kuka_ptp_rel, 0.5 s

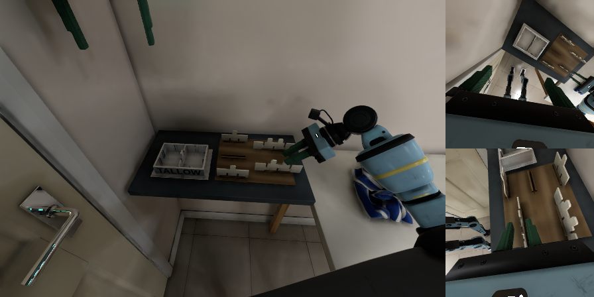R joints 48 47 -9 97 90 -88 -53, 508 -311 80, 20 68 -71, 96 -28 0, 26. L joints 145 -5 -107 22 -60 113 -152, 591 90 414, 0 0 -100, 0 -100 0, 110. Torso joints 442. Base. Camera 174 -18 498, 70 -16 -70, -23 -97 0

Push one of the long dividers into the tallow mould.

R: PTP_REL {A1 -2.52, A2 -0.66, A3 0.60, A4 -1.10, A5 -0.46, A6 2.22, A7 -2.36}
R: GRIP(11.9)
L: PTP_REL {A1 -0.01, A2 -0.02, A3 -0.01, A4 -0.05, A5 -0.01, A6 0.01, A7 -0.03}
